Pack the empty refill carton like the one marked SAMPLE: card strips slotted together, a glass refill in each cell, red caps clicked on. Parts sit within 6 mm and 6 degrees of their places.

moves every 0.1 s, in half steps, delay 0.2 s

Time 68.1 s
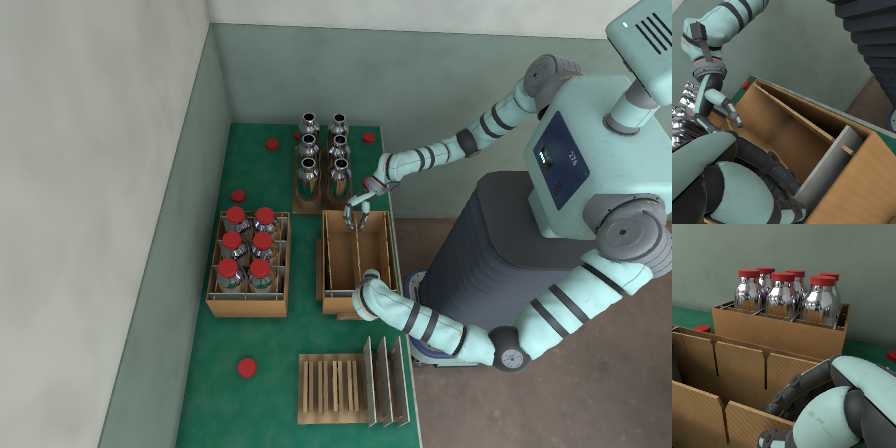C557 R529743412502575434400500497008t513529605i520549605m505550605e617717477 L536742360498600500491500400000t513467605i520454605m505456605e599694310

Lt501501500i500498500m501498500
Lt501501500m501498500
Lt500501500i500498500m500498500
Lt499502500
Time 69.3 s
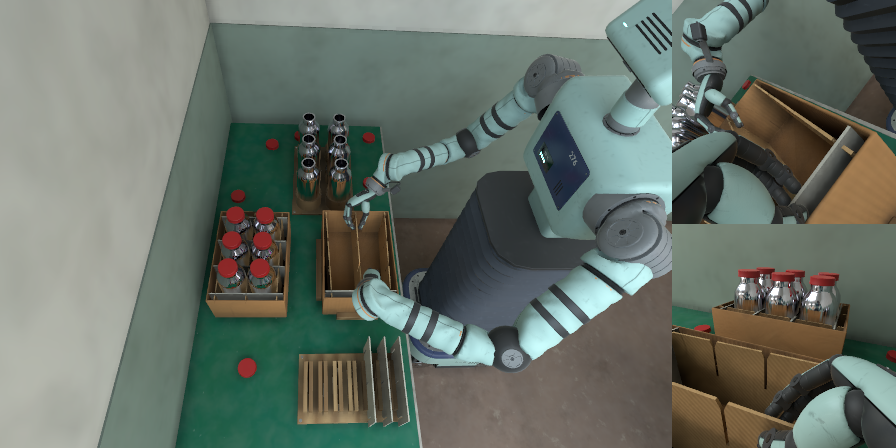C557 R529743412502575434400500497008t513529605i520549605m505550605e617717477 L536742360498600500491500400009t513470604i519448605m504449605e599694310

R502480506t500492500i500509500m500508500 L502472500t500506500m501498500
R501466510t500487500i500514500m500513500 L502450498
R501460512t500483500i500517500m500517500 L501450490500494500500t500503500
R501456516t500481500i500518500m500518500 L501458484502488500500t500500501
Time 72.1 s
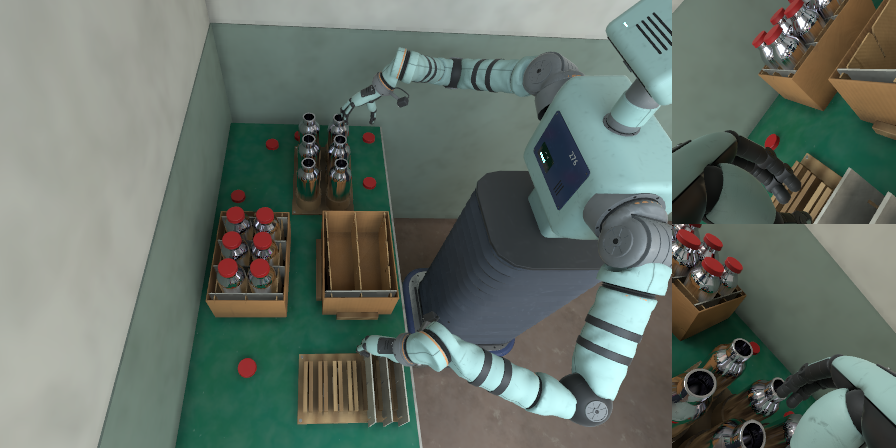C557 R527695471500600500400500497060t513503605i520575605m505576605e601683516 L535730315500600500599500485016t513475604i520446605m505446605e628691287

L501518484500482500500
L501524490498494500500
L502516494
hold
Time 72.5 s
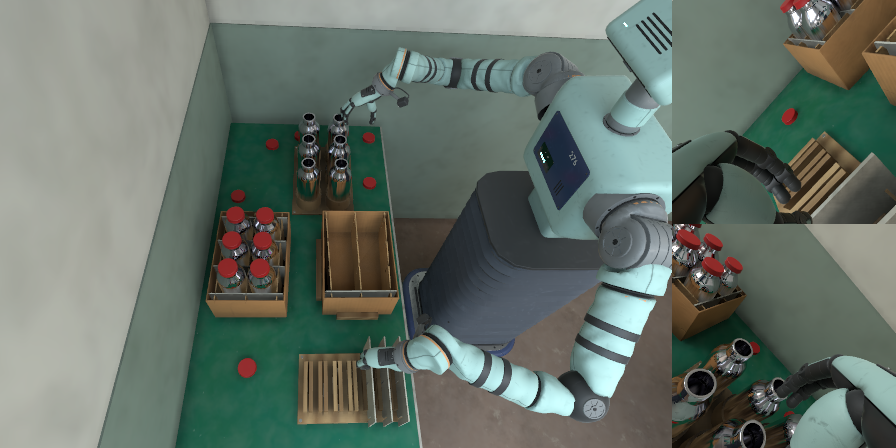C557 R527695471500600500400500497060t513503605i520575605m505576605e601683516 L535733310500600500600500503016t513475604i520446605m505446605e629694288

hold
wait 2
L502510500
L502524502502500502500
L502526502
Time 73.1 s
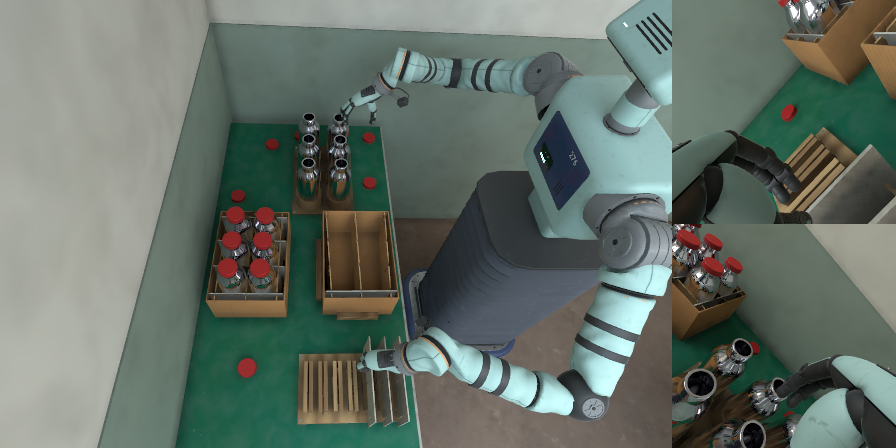C557 R527695471500600500400500497060t513503605i520575605m505576605e601683516 L535735309500600499600500503016t513475604i520446605m505446605e630695289

L504520500
L504510500
hold
hold
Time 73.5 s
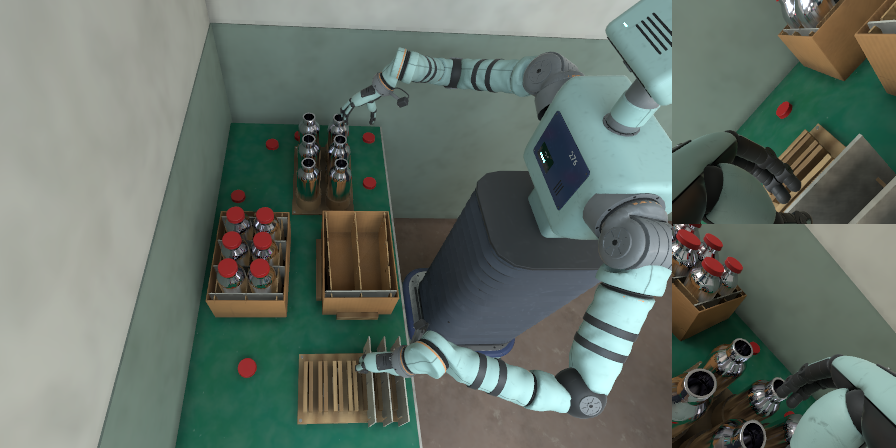C557 R527695471500600500400500497060t513503605i520575605m505576605e601683516 L535741310499600500600501503016t513475604i520446605m505446605e631697291

hold
Lt500496500i500504500m500505500
hold
Lt500496500i500505500m500505500
Lt500496500i500505500m500505500
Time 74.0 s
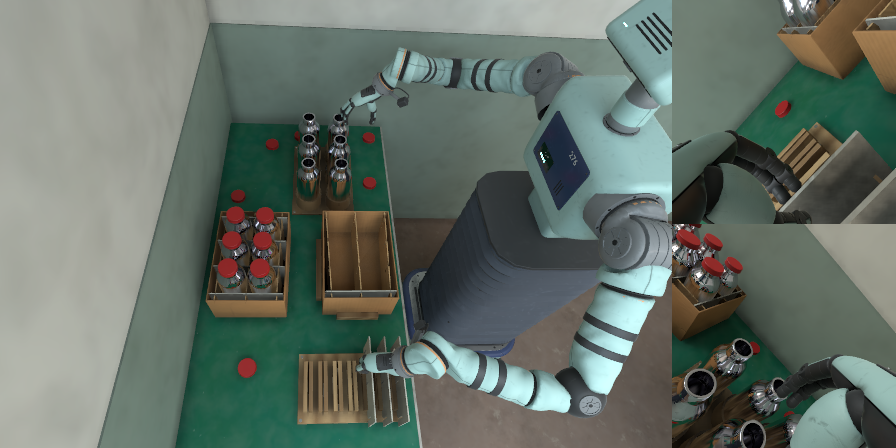C557 R527695471500600500400500497060t513503605i520575605m505576605e601683516 L536741310499600500600501503013t513474604i520448605m506449605e631697291

Lt500496500i500505500m500505500
Lt500496500i500505500m500505500
Lt500496500i500505500m500504500
Lt500499499i500501499m500501499
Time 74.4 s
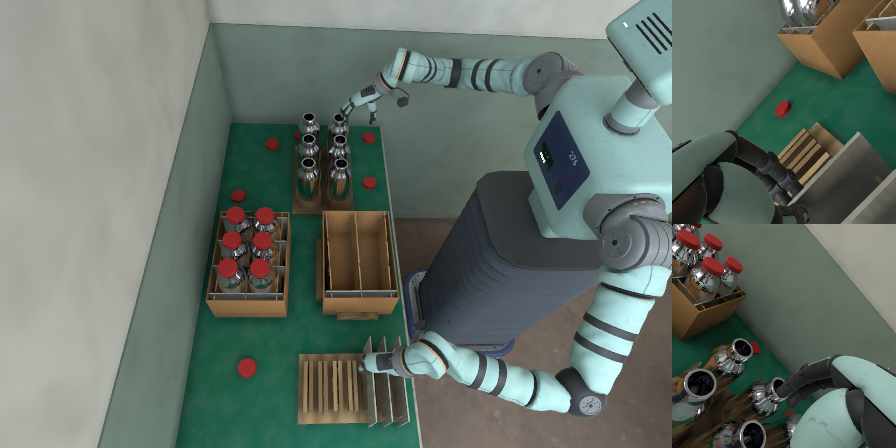C557 R527695471500600500400500497060t513503605i520575605m505576605e601683516 L536741310499600500600501503002t513469604i520454605m506454606e631697291

Lt500495498i499502499m499503498
Lt501494498
Lt501493498i499502499
Lm500503499
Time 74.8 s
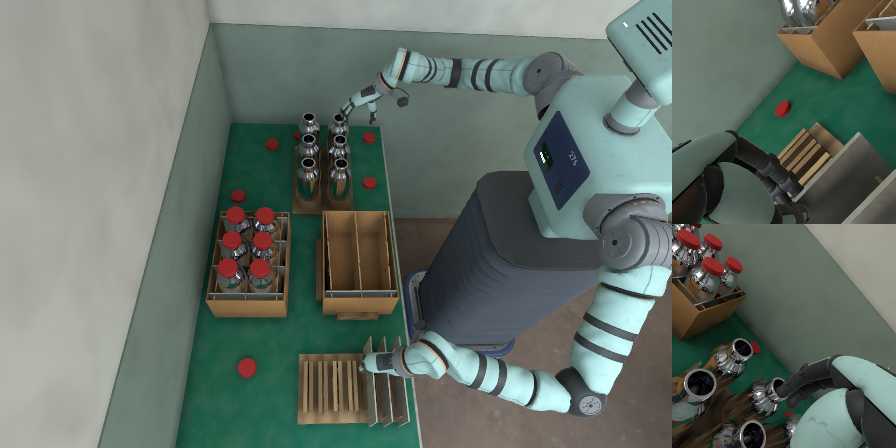C557 R527695471500600500400500497060t513503605i520575605m505576605e601683516 L536741310499600500600501503000t513468604i520456605m505456605e631697291

Lt501495498
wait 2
L500478500
L500456500
L502440500
L502426500
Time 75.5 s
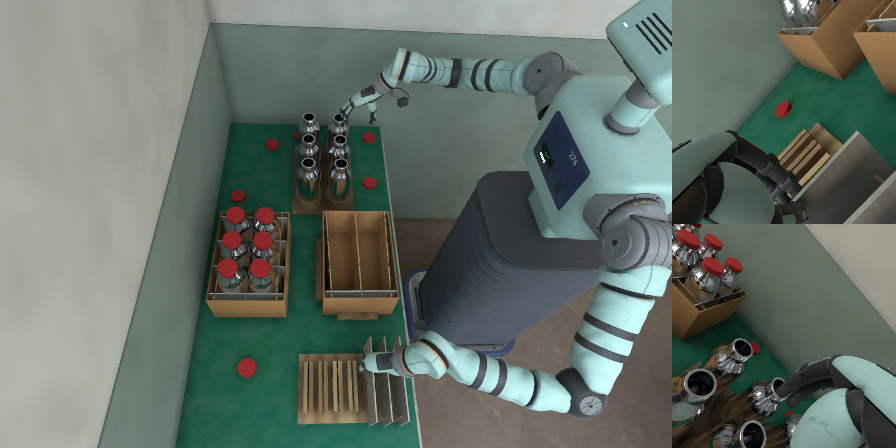C557 R527695471500600500400500497060t513503605i520575605m505576605e601683516 L535739310499600500600501503000t513468604i520456605m505456606e630696290

L502412500
L502402502
L502408506
L501420514500502500500
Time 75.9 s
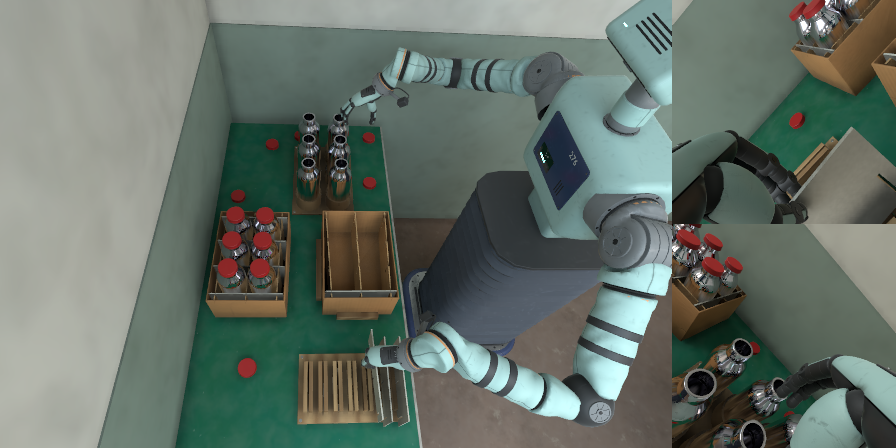C557 R527695471500600500400500497060t513503605i520575605m505576605e601683516 L535724310499600500600501503000t513468604i520455605m505456605e628690286

L501444524500514500500
L502470534500526498500t500495499m500503498
L502486542500532500500
L501494550500534500500e481510513
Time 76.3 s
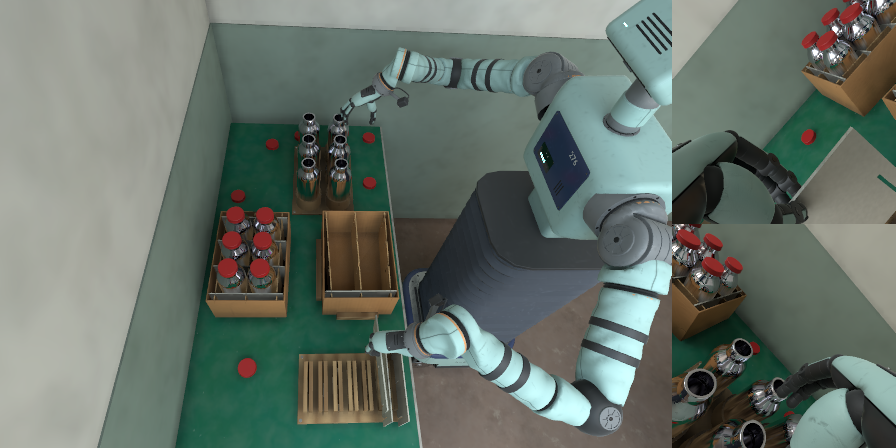C557 R527695471500600500400500497060t513503605i520575605m505576605e601683516 L535707313499600500600501498000t513468604i520455605m505456605e624682282

L501498554500534500500
L501498554502534500500
L501498552502536500500
L503498552500536500500
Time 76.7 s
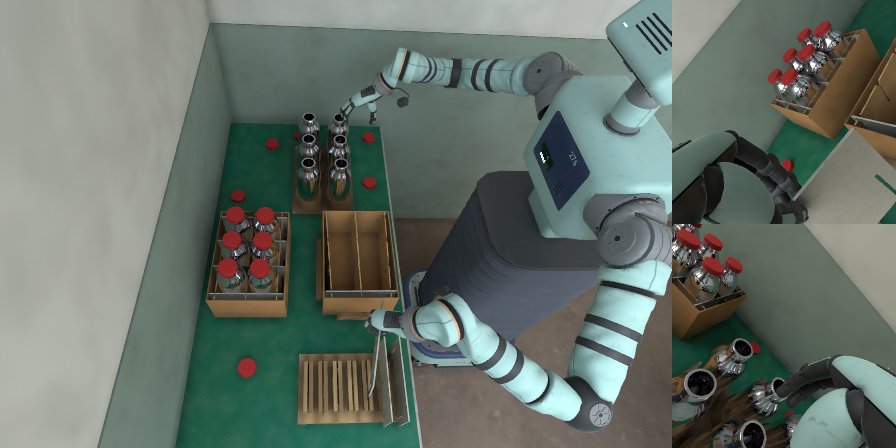C557 R527695471500600500400500497060t513503605i520575605m505576605e601683516 L535706323499600500596501473000t513468604i520455605m506456605e620683284

L503498554500534500500
L501498554502534500500
L501498554502534500500e471510524
L501498554500534500500e468510526
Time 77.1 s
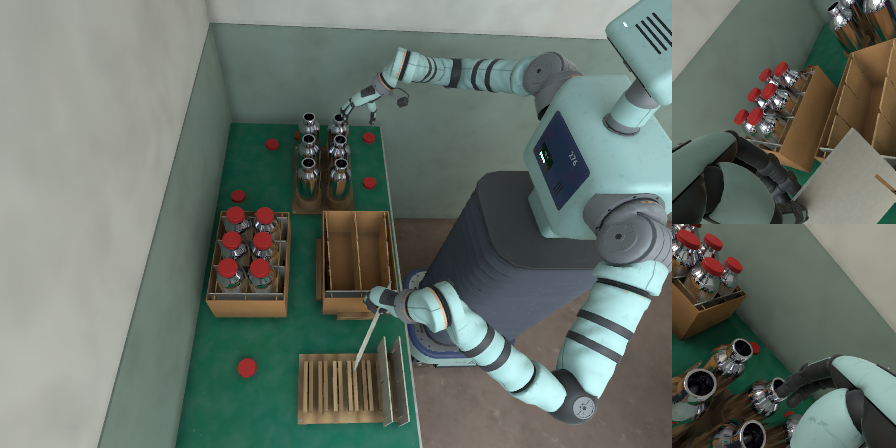C557 R527695471500600500400500497060t513503605i520575605m505576605e601683516 L535706335499600500586501448000t513468604i520455605m506456605e615684287

L503498554500536500500e466506526
L503498552500534500500e466504526
L503498552500534500500e466504528
L501496554502534500500
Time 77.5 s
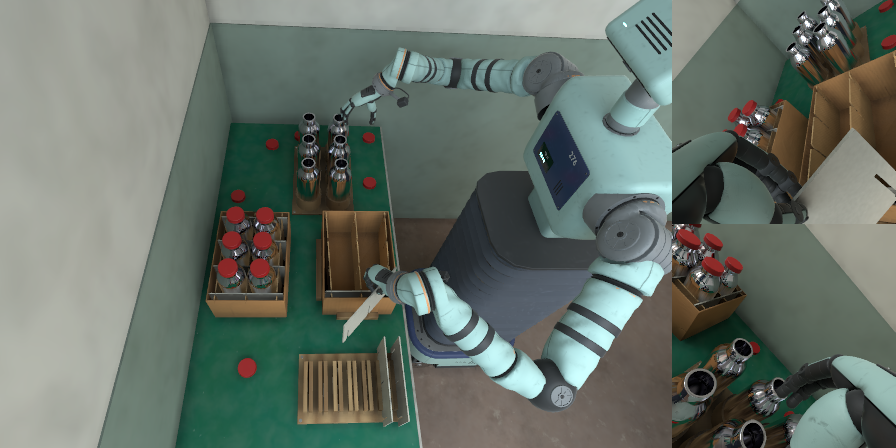C557 R527695471500600500400500497060t513503605i520575605m505576605e601683516 L535707348499600500568501427000t513468604i520455605m506456605e608685292

L501496554502534500500
L501498552500534500500
L503498552500534500500
L503498552500536500500
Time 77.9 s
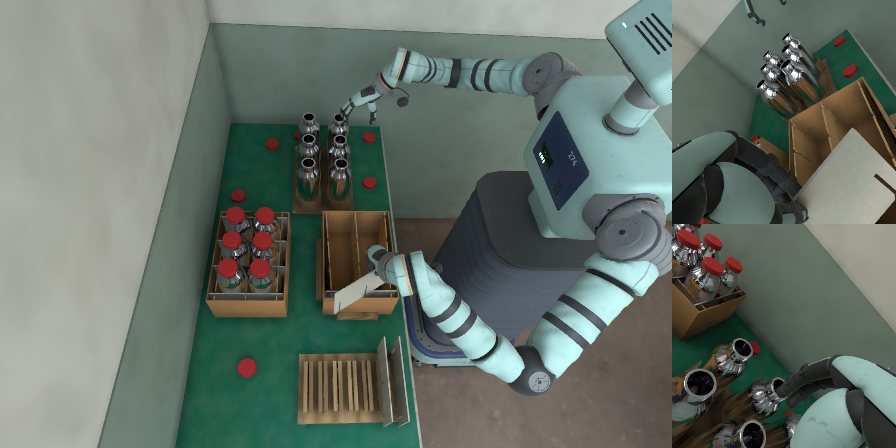C557 R527695471500600500400500497060t513503605i520575605m505576605e601683516 L535707360500600501547501412000t513468604i520455605m506456605e601686299

L501498552500536500500
L501498552500532500500
L503498546500528502500
L502496538502524502500
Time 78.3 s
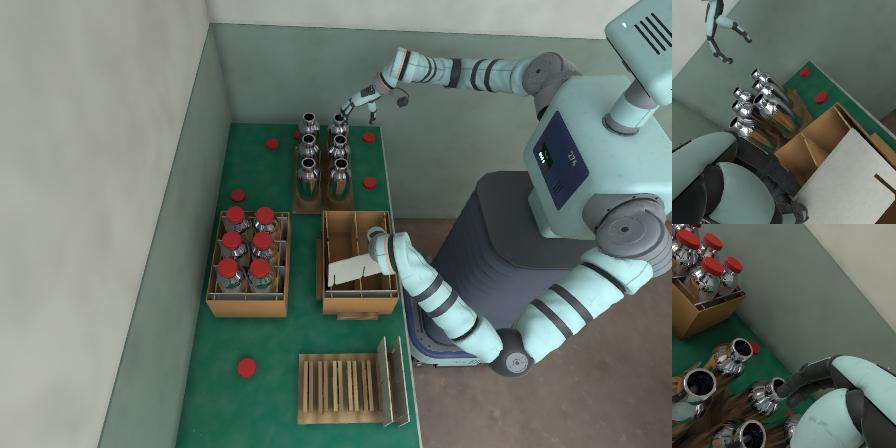C557 R527695471500600500400500497060t513503605i520575605m505576605e601683516 L535707372500600500521500402000t513468604i520455605m506456605e593684307

L503496520502514500500
hold
Lt499495498
hold
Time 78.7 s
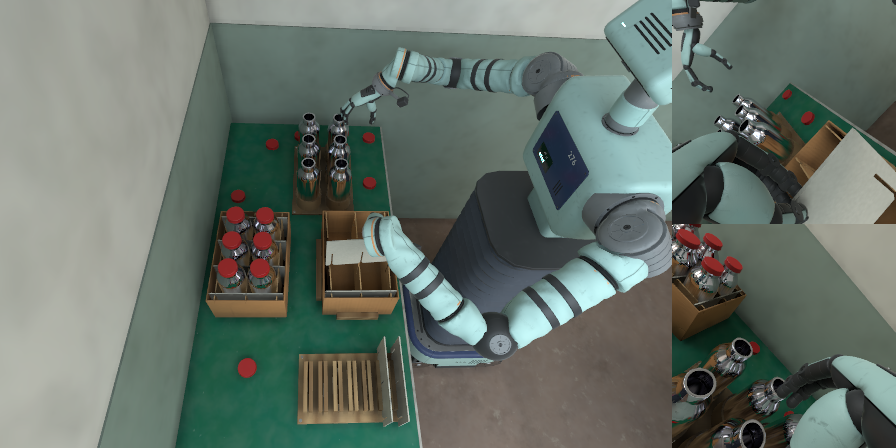C557 R527695472500600500400500497060t513503605i520575605m505576605e601683516 L535707380500600501503501400000t513468604i520455605m506456605e588683313

hold
hold
hold
L502498498
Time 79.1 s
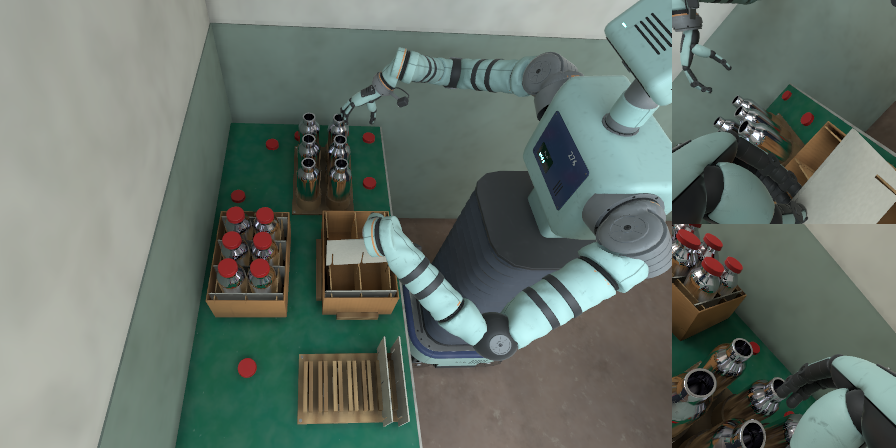C557 R527695472500600500400500497060t513503605i520575605m505576605e601683516 L535707380500600501503501400000t512468604i520455605m506456605e588684313

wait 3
L506510498504506508500
L510522499509512515500e524536505
L508522498507510510500
L506518498
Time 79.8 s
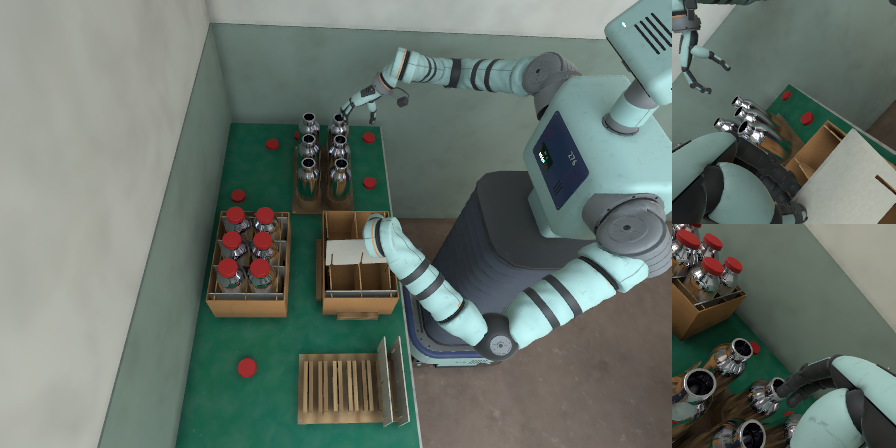C557 R527695472500600500400500497060t513503605i520575605m505576605e601683516 L535708380498600502502502400000t512468604i520455605m506456605e589685313

L506512500500500500500
L506512500
L502516500500500496500
L496522498500500494500
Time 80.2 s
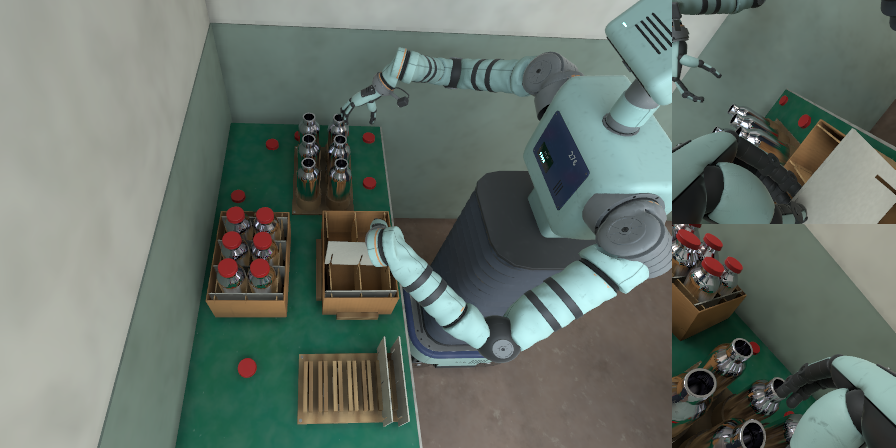C557 R527695472500600500400500497060t513503605i520575605m505576605e601683516 L536713380493600506497505400000t512468604i520455605m506456605e593690314

L494530498500500496500
L496536500500500496500
L500538500
L502536498
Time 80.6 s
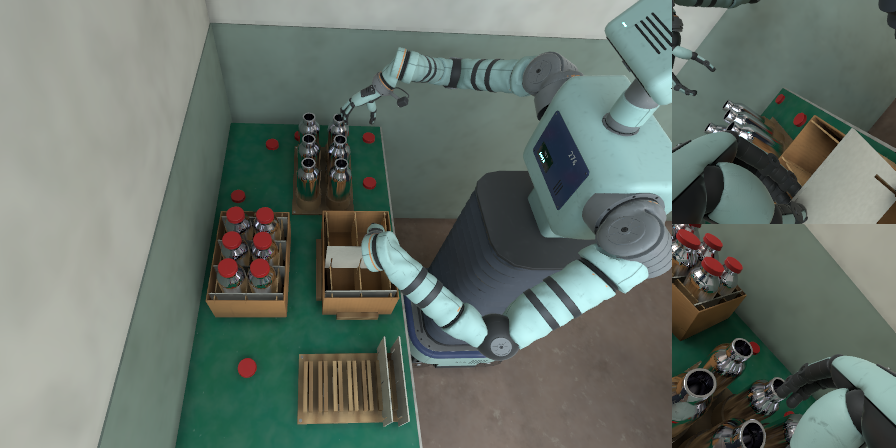C557 R527695472500600500400500497060t513503605i520575605m505576605e601683516 L535719380497600506497506400000t512468604i520455605m506456605e593691315

L502530498
L502522500
L502518500
L502516498
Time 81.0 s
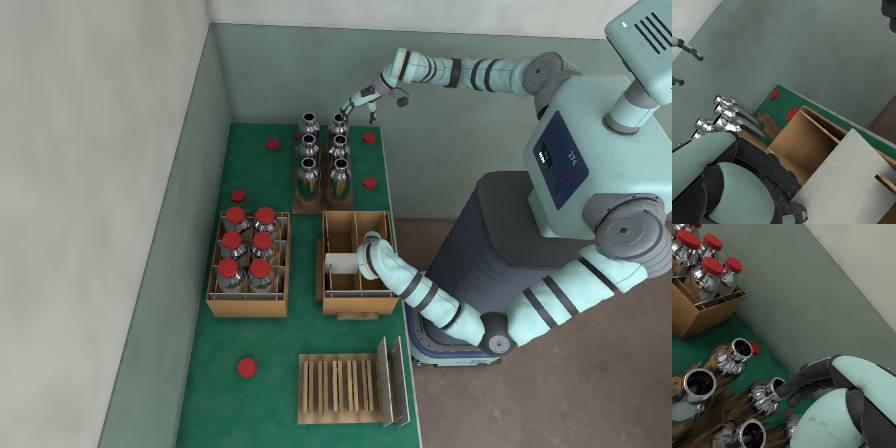C557 R527695472500600500400500497060t513503605i520575605m505576605e601683516 L535727380498600506497506400000t512468604i520455605m506456605e595695318

L502508498
hold
hold
L504514500
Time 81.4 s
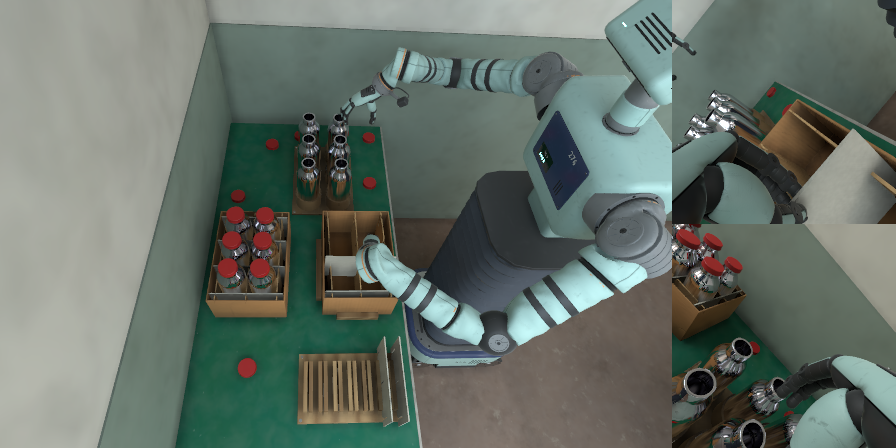C557 R527695472500600500400500497060t513503605i520575605m505576605e601683516 L535731380498600506497506400000t512468604i520455605m506456605e595696319

L504532500
L502538500500498500500
L502534498
L502528498
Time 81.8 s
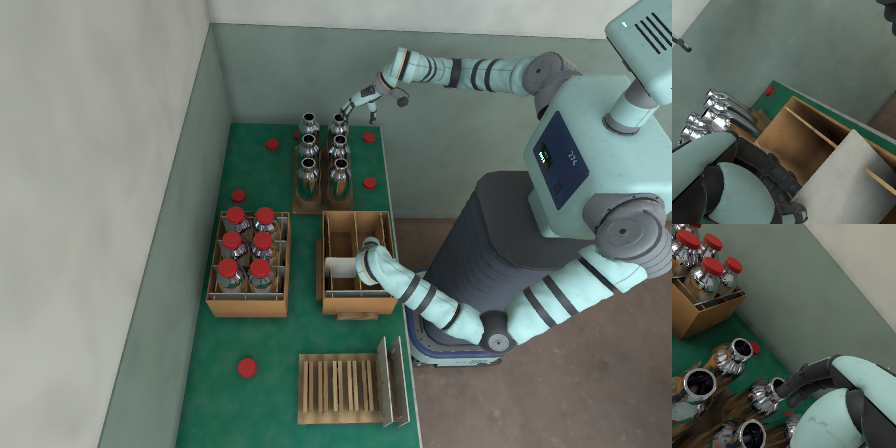C557 R527695472500600500400500497060t513503605i520575605m505576605e601683516 L535735380498600506497506400000t512468604i520455605m506456605e596697320

L502520500
L502510500
hold
hold
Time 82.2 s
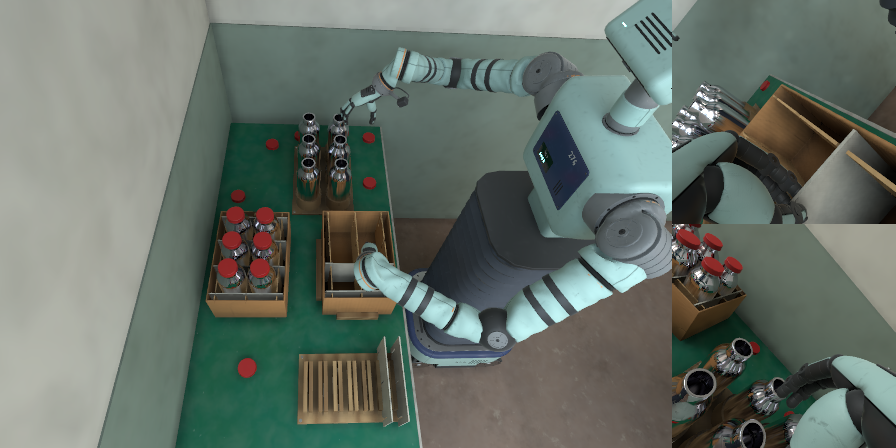C557 R527695472500600500400500497060t513503605i520575605m505576605e601683516 L535742380498600506498506400000t512468604i520455605m506456605e598700322

Lt501494499i500502500
Lt501496499i500501500m500502499
Lt500499500m500501500
Lt500501500i500500499m500499500
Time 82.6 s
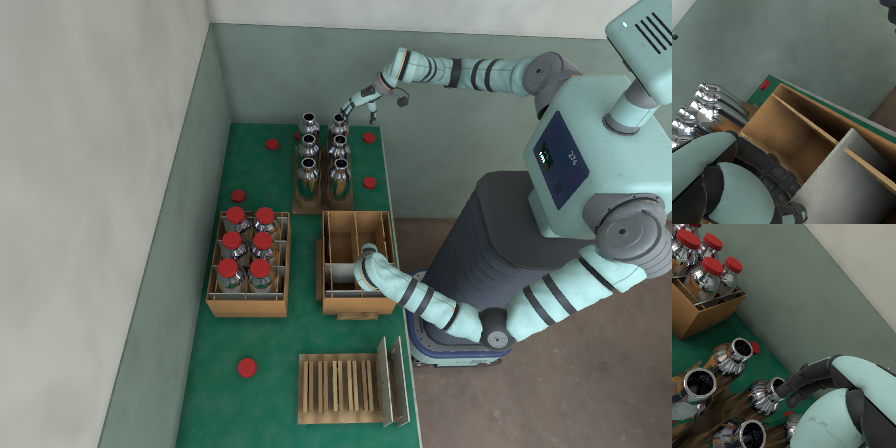C557 R527695472500600500400500497060t513503605i520575605m505576605e601683516 L535742380498600506498506400000t512468604i520455605m506456605e598700322

Lt500502500i500499500m500499500
Lt500502500i500497500m500498500
Lt500502500i500497500m500497500
Lt500505500i500493500m500493500
Lt500504500m500493500
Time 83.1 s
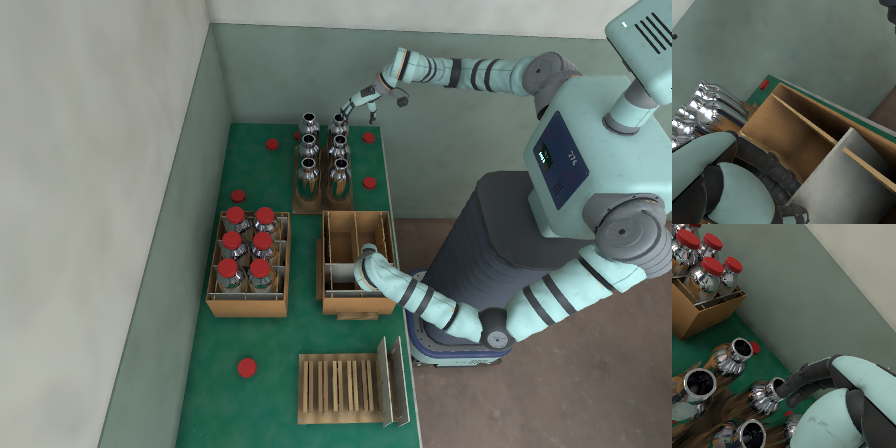C557 R527695472500600500400500497060t513503605i520575605m505576605e601683516 L535743380498600506498506400003t512470604i520453605m506454605e598700322

Lm500494500
Li500498500
L502492498
L502470498
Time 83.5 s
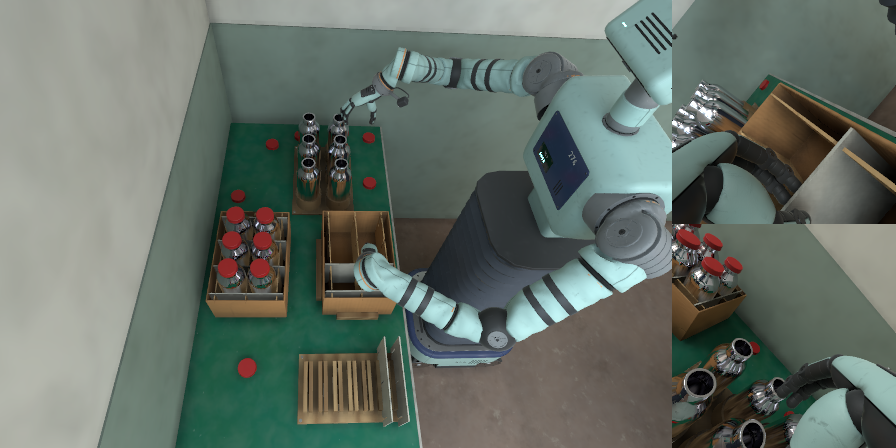C557 R527695472500600500400500497060t513503605i520575605m505576605e601683516 L535743380498600506498506400014t512474604i520447605m506447605e598700322

L502450496e492490492
L505448486500492500500t500501500
L505458474500484498500
L508474460500476498500
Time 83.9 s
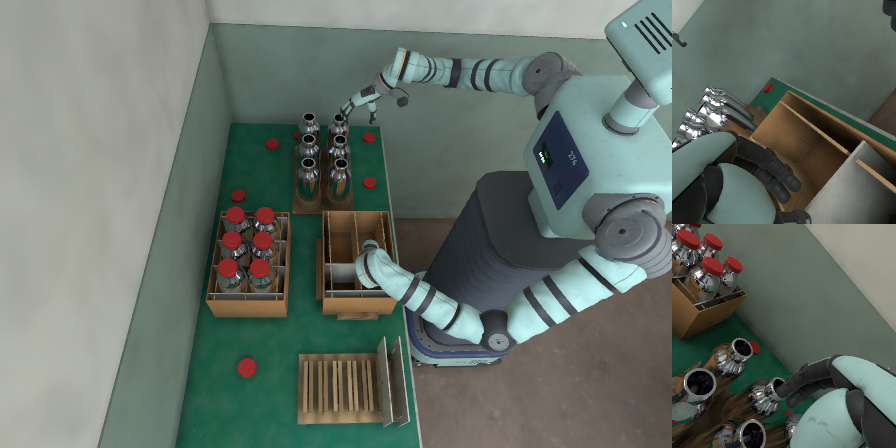C557 R527695472500600500400500497060t513503605i520575605m505576605e601683516 L535736379498600506499506400015t512474604i520447605m506446605e597698320

L509488450500468498500
L509494446500464498500
L509496446500464498500
L509498446500464500500
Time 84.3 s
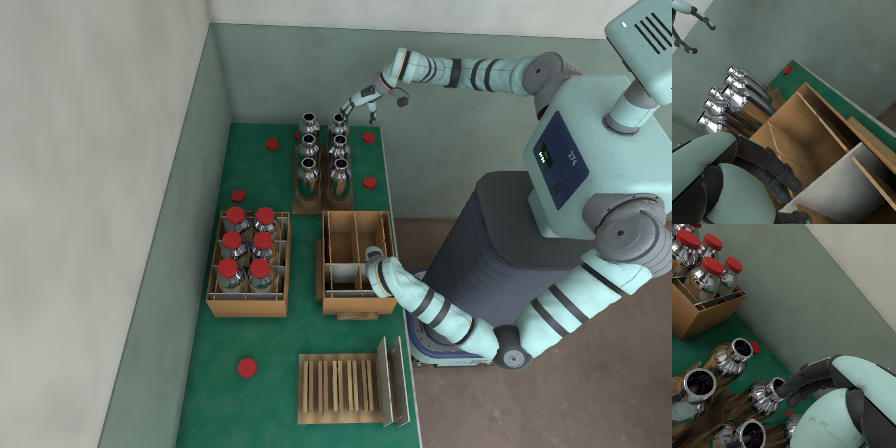C557 R527695472500600500400500497060t513503605i520575605m505576605e601683516 L537731370498600505520505402016t512475604i520447605m506446605e602698312

L509498446500464500500
L509496446500464498500e539506476
L509498444498464498500e539506478
L509498444498464498500e537502478
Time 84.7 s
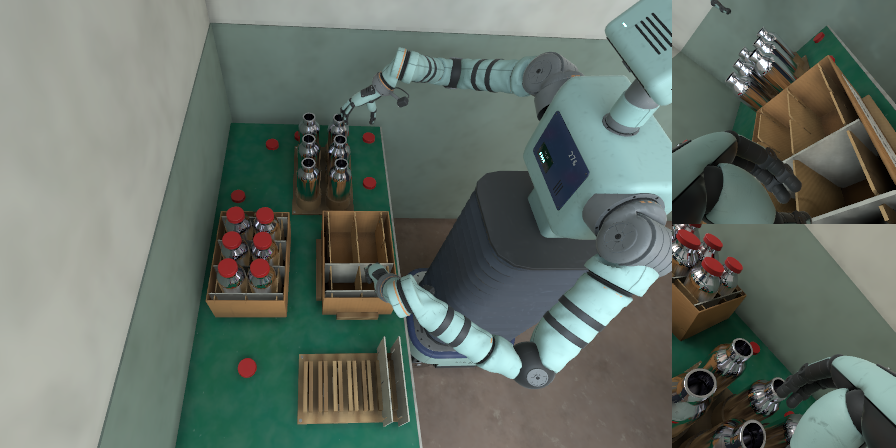C557 R527695472500600500400500497060t513503605i520575605m505576605e601683516 L538731358497600504547505412016t512475604i520447605m506446605e611699304

L511498447498464498500
L509496446500464500500
L509496446500464500500
L509498446498464498500
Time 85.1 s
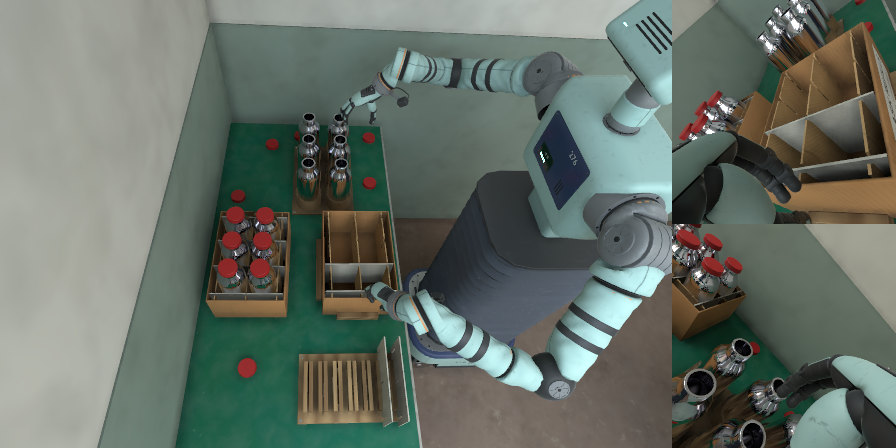C557 R527695471500600500400500497060t513503605i520575605m505576605e601683516 L540731346498600503570503428016t512475604i520447605m506446605e620700298

R502496500 L509498446498464498500
L509496446498466498500
L509496446498466500500e526504493
L509498446498464500500e526508497
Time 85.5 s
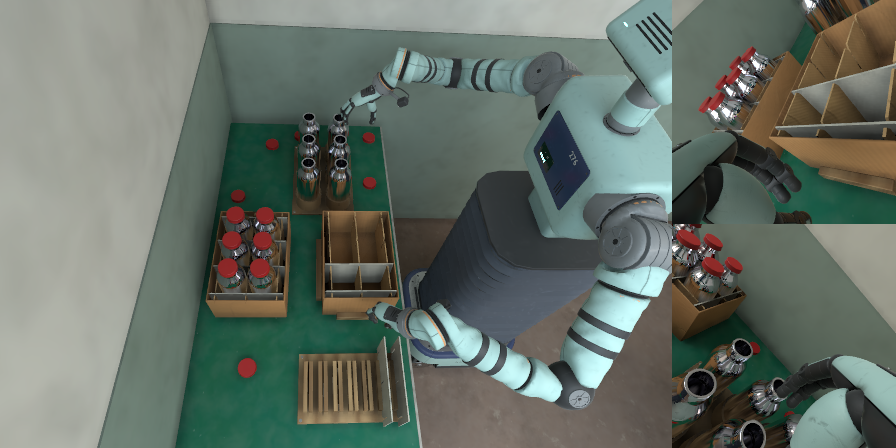C557 R527695471500600500400500497060t513503605i520575605m505576605e601683516 L542731333498600502587502450016t512475604i520447605m506446605e628700294

L509496446498464498500e522504497
L509496446498464498500
L509498446498464500500
L509500450498464500500
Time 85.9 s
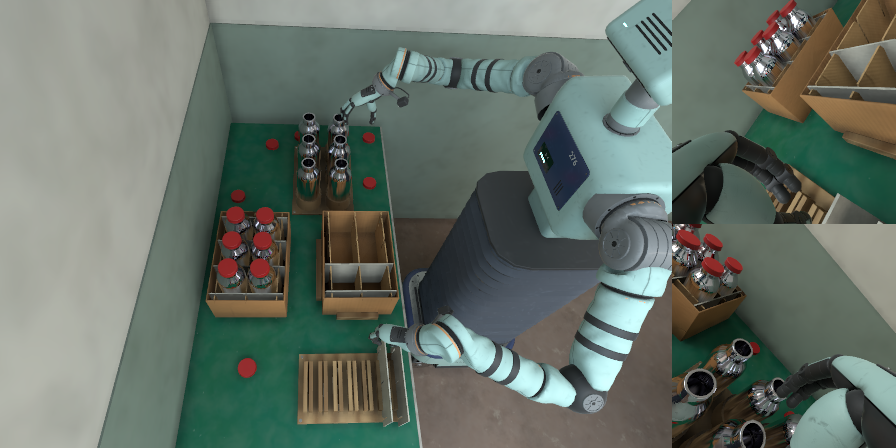C557 R527695471500600500400500497060t513503605i520575605m505576605e601683516 L543730321499600501597501476016t512475604i520447605m506446605e634700293

L508506458498466498500
L506518472500480500500
L505526484500494500500
L502516494498498500500
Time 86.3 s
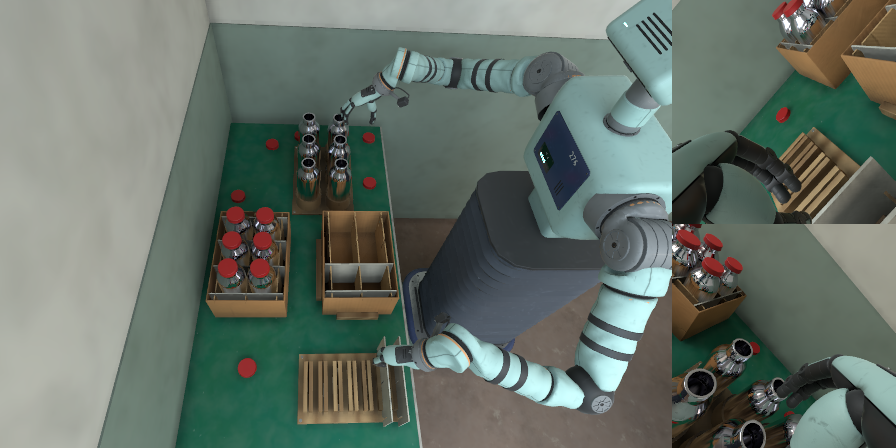C557 R527695471500600500400500497060t513503605i520575605m505576605e601683516 L545732311500600500600500502016t512475604i520447605m506446605e638701293

L502502500
hold
hold
hold
hold
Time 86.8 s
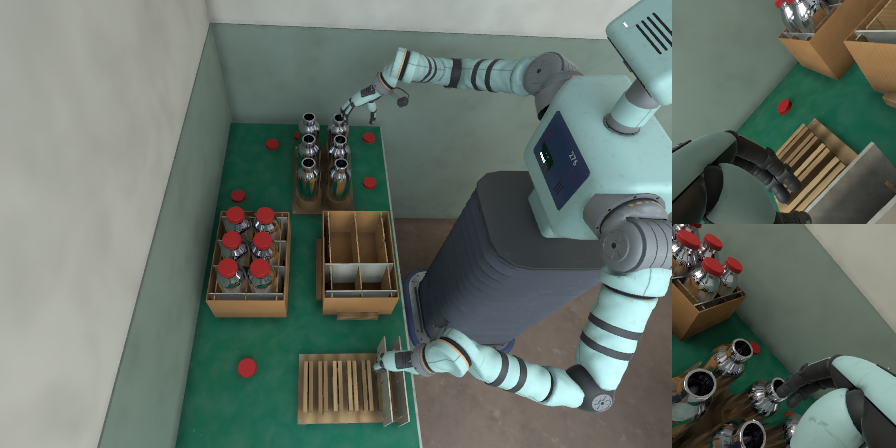C557 R527695471500600500400500497060t513503605i520575605m505576605e601683516 L545735309500600500600500503016t512475604i520447605m506446605e639702294

hold
hold
L502496502
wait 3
L502512502
L502524504
L502524502
L502520500
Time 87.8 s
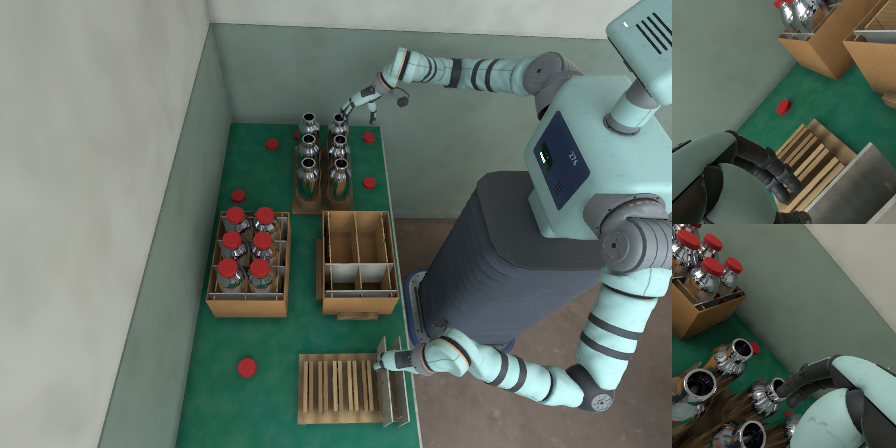C557 R527695471500600500400500497060t513503605i520575605m505576605e601683516 L545736310500600500600500503016t512475604i520447605m506446605e640703294

L502510500
hold
L502498500
hold
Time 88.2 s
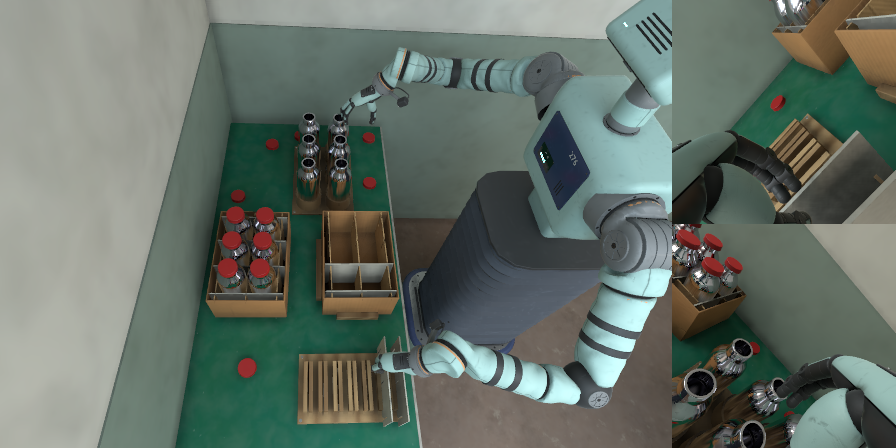C557 R527695471500600500400500497060t513503605i520575605m505576605e601683516 L545741310500600500600500503016t512475604i520447605m506446605e640704296

Lt500498500i500502500m500503500
Lt500496500i500504500m500505500
Li500505500
Lt500496500i500505500m500505500
Lt500496500i500505500m500505500
Li500505500m500505500
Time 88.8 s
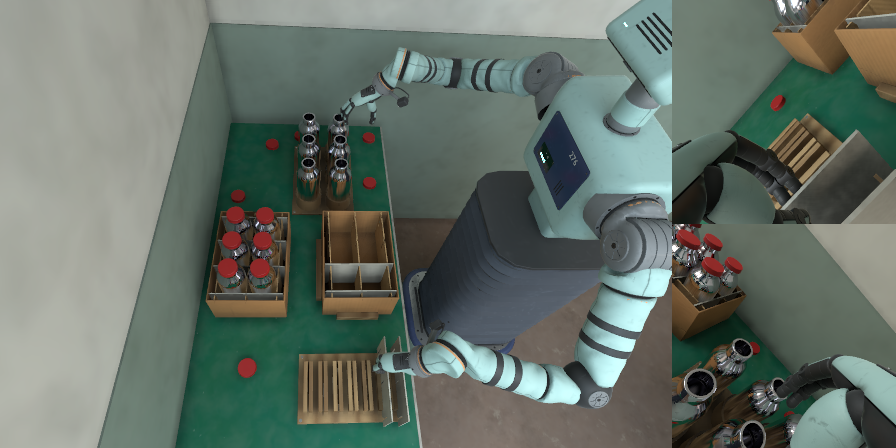C557 R527695471500600500400500497060t513503605i520575605m505576605e601683516 L545741310500600500600500503009t512472604i520450605m506450605e640704296

Lt500496500i500505500m500505500
Lt500498500i500504500
Lt501497499i499501499m499501499
Lt501494497i499502498m499502498
